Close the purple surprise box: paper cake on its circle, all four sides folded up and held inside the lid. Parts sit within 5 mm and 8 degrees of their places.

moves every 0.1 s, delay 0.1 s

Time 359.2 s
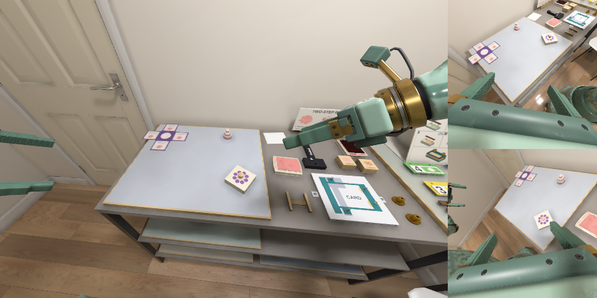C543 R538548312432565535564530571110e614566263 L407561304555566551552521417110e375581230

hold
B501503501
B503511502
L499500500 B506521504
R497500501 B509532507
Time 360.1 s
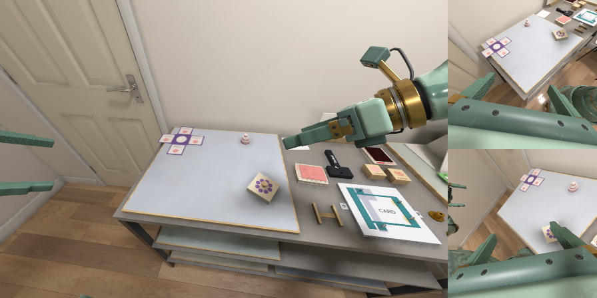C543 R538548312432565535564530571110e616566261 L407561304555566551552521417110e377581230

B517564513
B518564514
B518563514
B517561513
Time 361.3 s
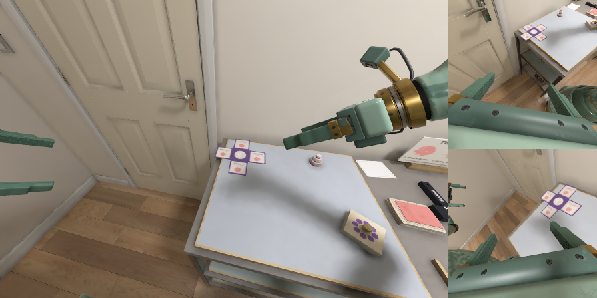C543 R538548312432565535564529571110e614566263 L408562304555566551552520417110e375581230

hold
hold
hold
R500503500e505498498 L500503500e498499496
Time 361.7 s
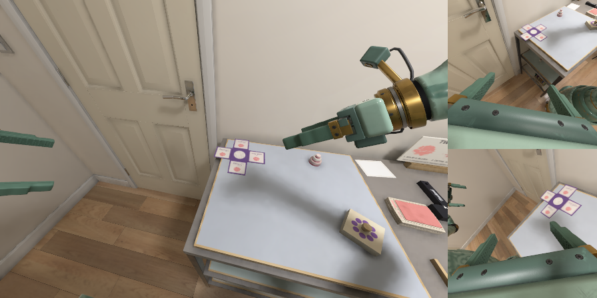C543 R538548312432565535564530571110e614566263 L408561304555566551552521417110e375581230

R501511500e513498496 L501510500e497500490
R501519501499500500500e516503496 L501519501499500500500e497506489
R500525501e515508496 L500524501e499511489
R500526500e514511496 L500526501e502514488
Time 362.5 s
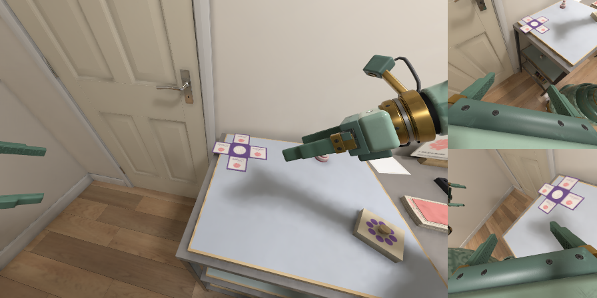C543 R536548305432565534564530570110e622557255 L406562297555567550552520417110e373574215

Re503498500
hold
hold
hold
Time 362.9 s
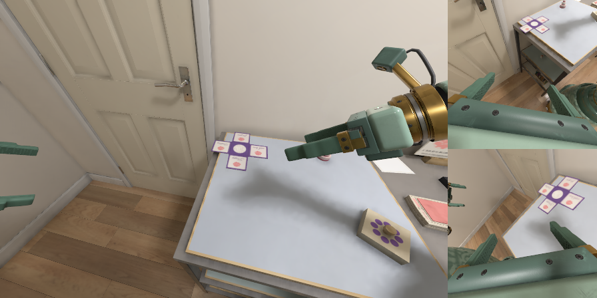C543 R536547305432565535564529571110e623555254 L406561296555566551552521417110e373572214

R500500500
R498499499500499501500
R495498499500498502500
R492497499500498504500e498501502
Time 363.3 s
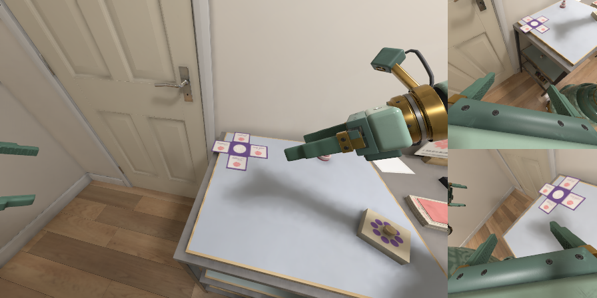C543 R535547305431564534563530572110e622555255 L406561296555566551552521417110e373572214

R488496499500497506500e498501502
R484494498500496508500e497502503
R481492498499495510500e496503505
R478490498499494512500e495504506
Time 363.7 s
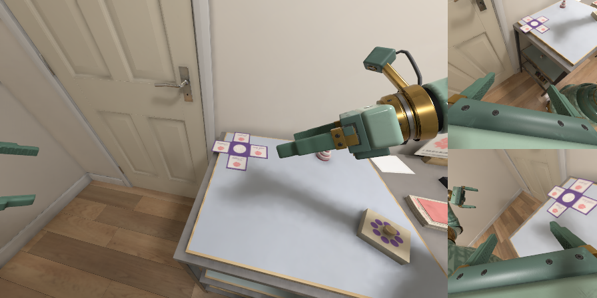C543 R529544304422556529555537575110e621556256 L406561296555566551552521417110e373573214

R475487497499494514500e494505506 L500500500
R473483497498494516500e493506507
R473480497497494519500e492507507
R473477498496494521500e491508508
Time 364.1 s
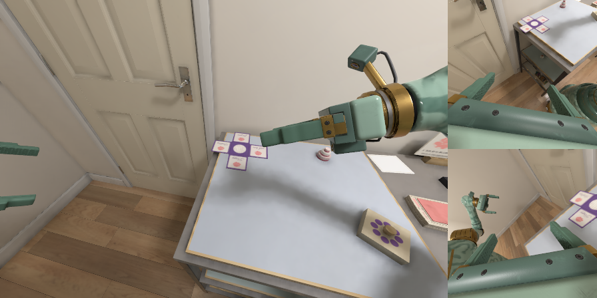C543 R519539303411540521541549577110e619557259 L406561296555566551552521417110e373573214

R473474499495495523500e491508508
R475471501494497525500e489508509
R478468505492498526500e488509509
R482467510489500527500e487510510
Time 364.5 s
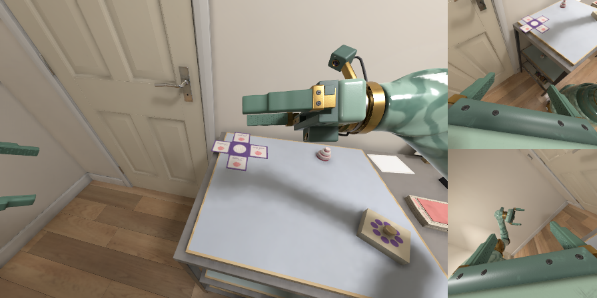C543 R508527303401509513516565574110e615560263 L406561296555566551552521417110e373573214

R485468515487502529500e486510510
R489470521485504529500e486511509
R494474528482506528500e484510509
R498480535480509528500e483510510
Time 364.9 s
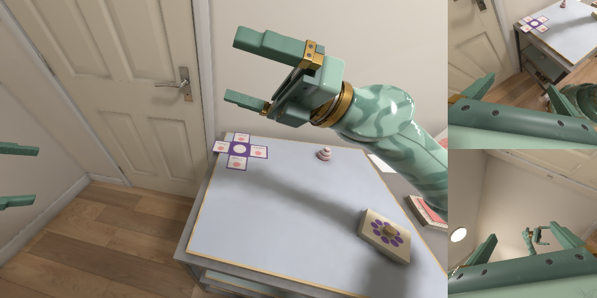C543 R502514311406472518488580559110e609564267 L406561296555566551552521417110e373573214

R501488542478511526500
R503497547477513524500e481508511
R504505550476516521500e480505511
R503515552475518516500e479501513
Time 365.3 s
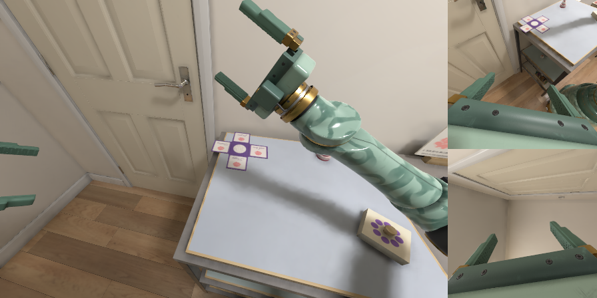C543 R502510330426451546464586535110e601568271 L406561296555566551552521417110e373573214

R501523551474520510500e479497515
R499531548474521504500e478492516
R497538541474521497500e477487516
R495543533474521490500
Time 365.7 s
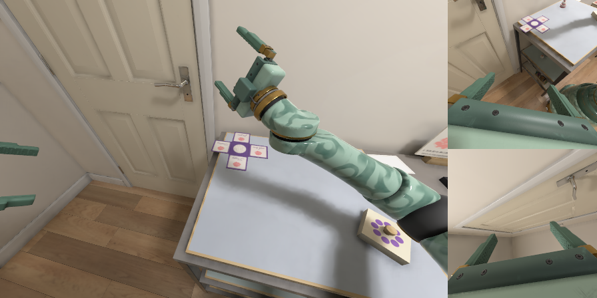C543 R502523353452471583462592510110e590566279 L406561296555566551552521417110e373573214

R494547525474520483500
R495549518475517476500
R499550511475514471500
R504549504475510468500
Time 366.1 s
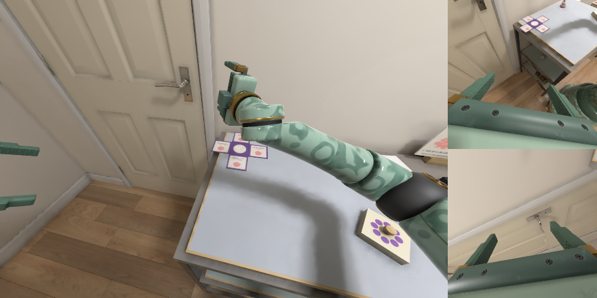C543 R500542361471510595487598485110e582560284 L406561296555566551552521417110e373573214

R508548500475505466500
R511545496474500465500
R514543493473496467500
R514539490472492470500e485490504
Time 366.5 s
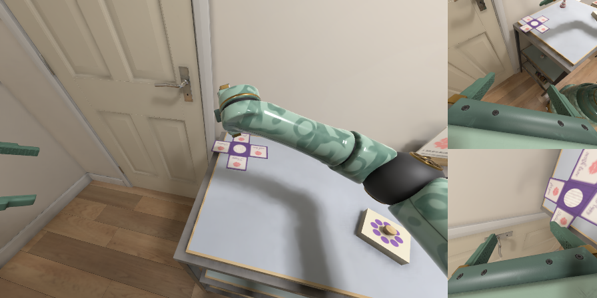C543 R504562361493553584533581452110e573552288 L406561296555566551552521417110e373573214

R514534488472489474500
R512529485472486478500
R511524483473483482500
R508520482474482487500
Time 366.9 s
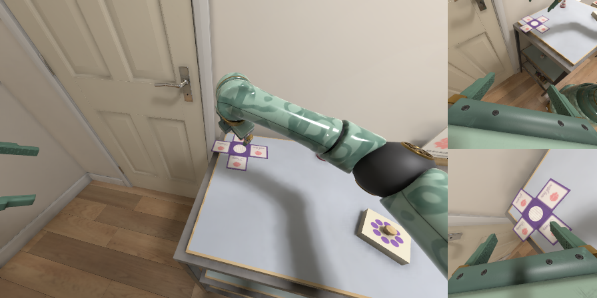C543 R510577355507585552570533437110e567547289 L406561296555566551552521417110e373573214

R506516482475482491500e492492501
R504511482478482494500e493491501
R502507483480482496500e494492500
R501505484482483498500
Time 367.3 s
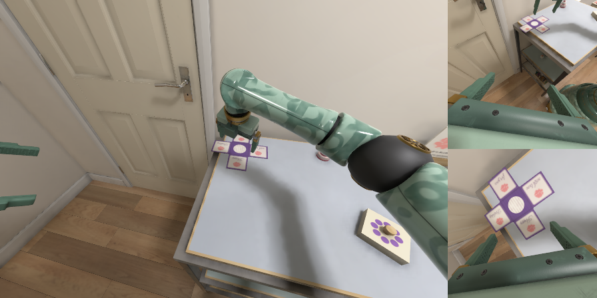C543 R512583348506597523588506453110e563544290 L406561296555566551552521417110e373573214

R500503486485484500500
R499501487487486502500
R499499489489488502500e497495500
R499499491491491502500e497494500
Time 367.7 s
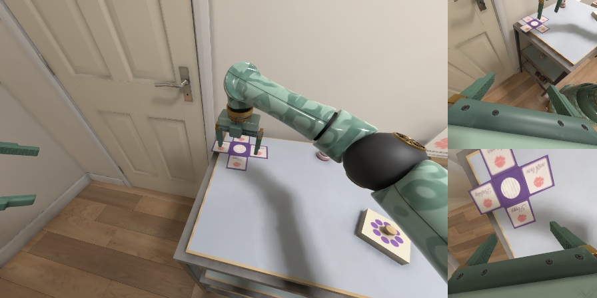C543 R511584343502600506595500470110e562543290 L406561296555566551552521417110e373573214

R499499493493493502500e498496500
R499499495496494502500
R499498497498496501500
hold
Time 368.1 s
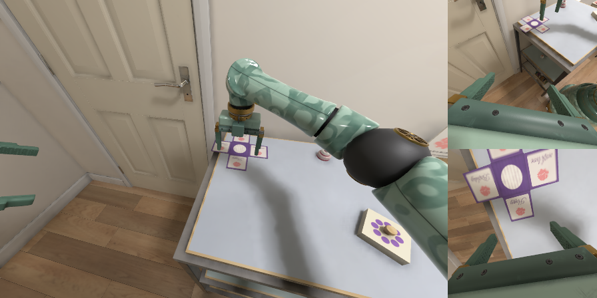C543 R511583340500600497598500481110e561541290 L406561296555566551552521417110e373572214

hold
hold
R501509499500500500472
R501519499
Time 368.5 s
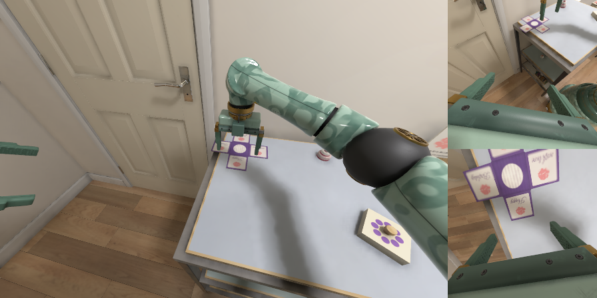C543 R511584340500600497598500481102e561542290 L406561296555566551552521417110e373572214

R501527499
R500530499
R500525499
R500517499
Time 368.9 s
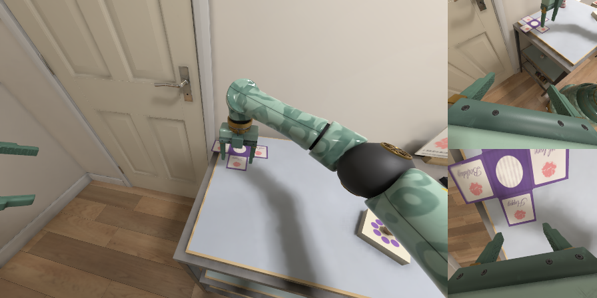C543 R511596340500600497598500481082e561550289 L406561296555566551552521417110e373572214

R500508499500500501500
hold
hold
hold
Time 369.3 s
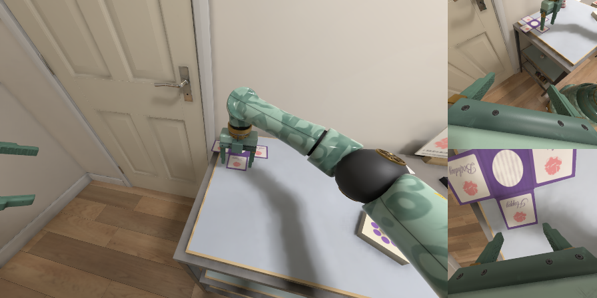C543 R511598340499600497598501482082e562551289 L406561296555566551552521417110e373572214

hold
hold
R501499500
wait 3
R501509504500501499500
R502518508
R501520506
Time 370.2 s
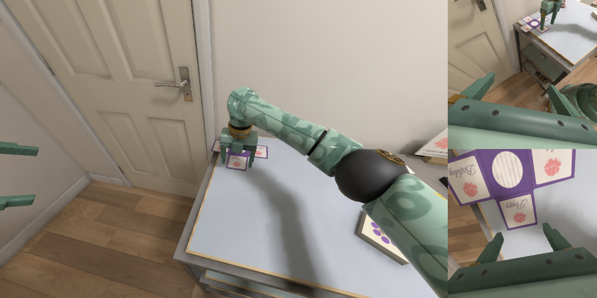C543 R512601341500600497598500481082e559553289 L406561296555566551552521417110e373572214

R500516503
R500508501
hold
R501504500500500500496
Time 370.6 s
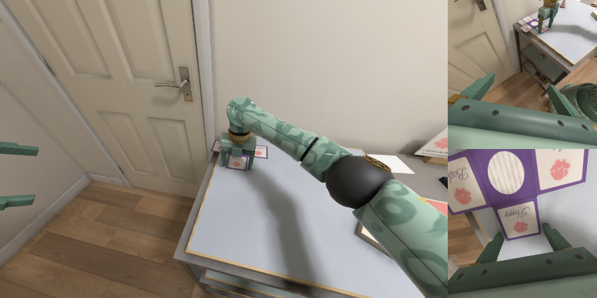C543 R512605343499600497598500481082e558555289 L406561296555566551552521417110e373573215

hold
R500504500500500500496
hold
R500504499500500500496
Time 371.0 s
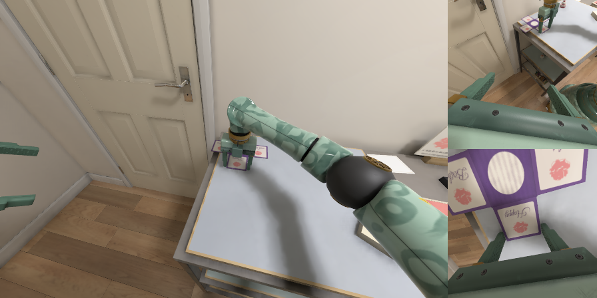C543 R512605343499600498598500481075e559555289 L406561296555566551552521417110e373573214

hold
hold
R501504499499500500500
hold
hold
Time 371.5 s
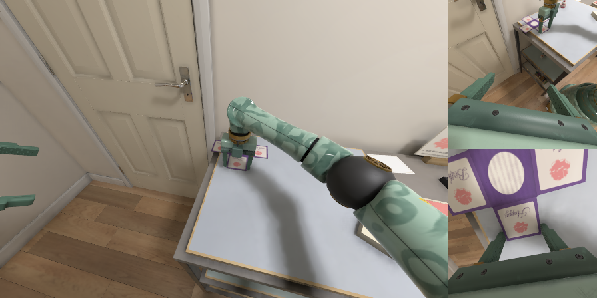C543 R512605343499600498598500481074e559555289 L406561296555566551552521417110e373573214

R500501499
R501498499
R502498498500499500500
R504498496500497500500
R508499491500493500500
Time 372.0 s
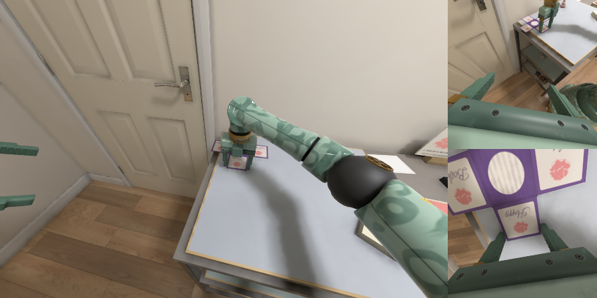C543 R512605342499600498598500482074e560555288 L406561296555566551552521417110e373572214

R512499488500490500500
R516500484500487500500
R518499481499485500500
R519499480499485500500
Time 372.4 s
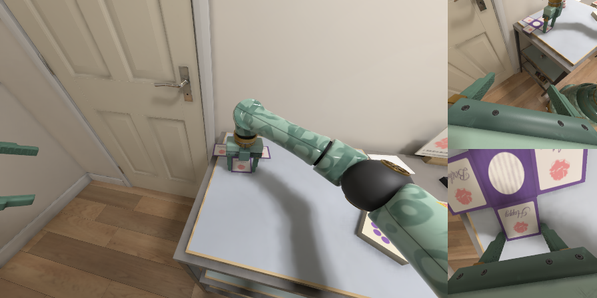C543 R518605337500600498600500498074e571558287 L406561296555566551552521417110e373572214

R519500480499484500500
R519500480499484500500
R520499481499484500500
R520499480499484500500
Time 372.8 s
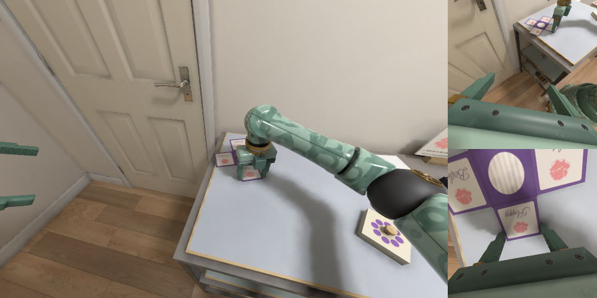C543 R525605329500600498598500519074e580560284 L406561296555566551552521417110e373572214

R519500481500484500500
R517500483500486500500
R514499486499488500500
R509500490499492500500
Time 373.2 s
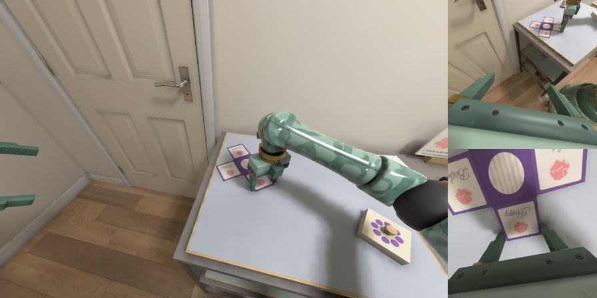C543 R534605321501600498591500542074e592562279 L406561296555566551552521417110e373572214

R505500494500496500500
R503500497500498500500
hold
R501499499
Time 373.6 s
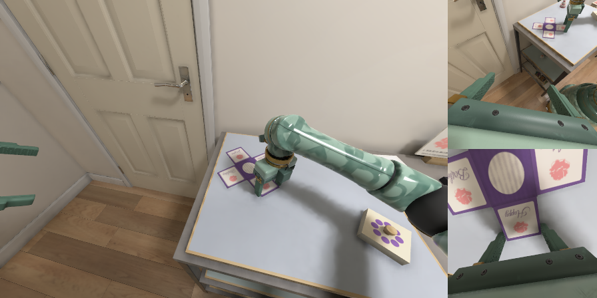C543 R536605319501600498588500548074e594562278 L406561296555566551552521417110e373572214

R500499499500500500512
hold
hold
hold
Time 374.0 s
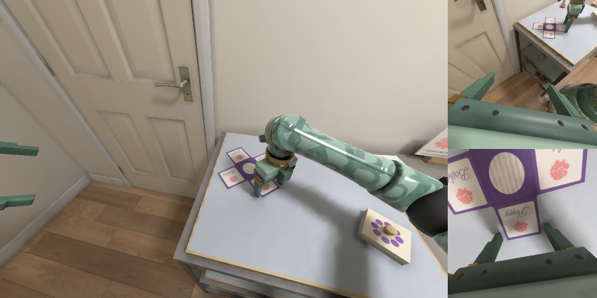C543 R536605319501600498588500548086e594562278 L406561296555566551552521417110e373572214

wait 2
R503490502503505500500 L509500505498497500472
R505482504506509500500 L517500511496494500500
R504486503505507500500 L513499508497495500500e498506519
Le504517520
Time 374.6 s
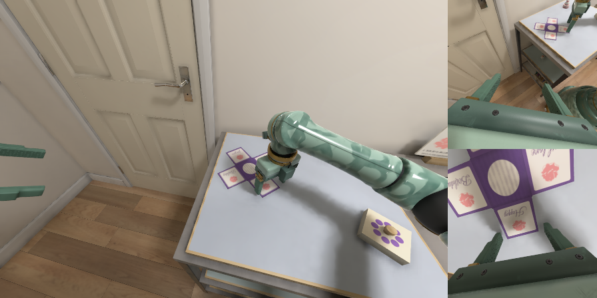C543 R537600320501600503591498541086e596559278 L410561299552568551556518419082e371573219

Le507521521
R500500499 L500500500e507519521
Le508518522
Le508516522
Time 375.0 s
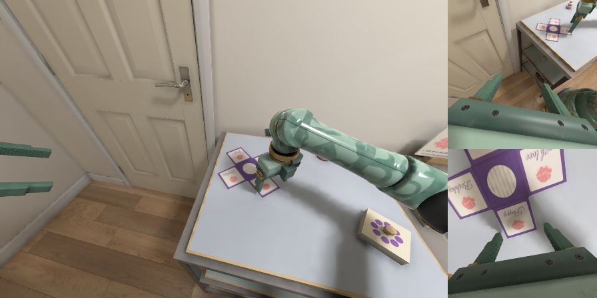C543 R537600320501600503592498540086e596559278 L411561299552568552557517420082e374580226

Le508515521
R501500500500501500496 L501499500500499500500e508512521
R511498506503506499500 L513499508497494500500
R524496513508512499496 L529501519493489500500
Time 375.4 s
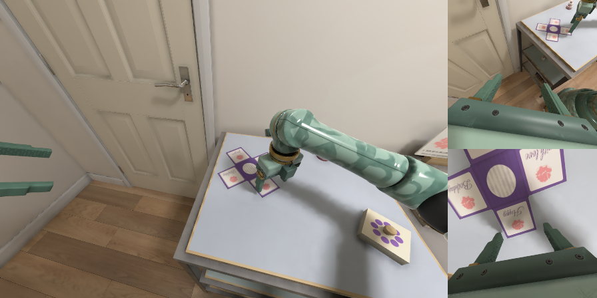C543 R538600320501600503592498540082e596559278 L411561299552568552557517420082e377586235

R532495517510515500500 L538502525491486500500
R535495518510515500496 L540504526491484500500
R534494519510515499500 L539506527491484500500
R534495518510516499496 L538508526491484499500e496471542
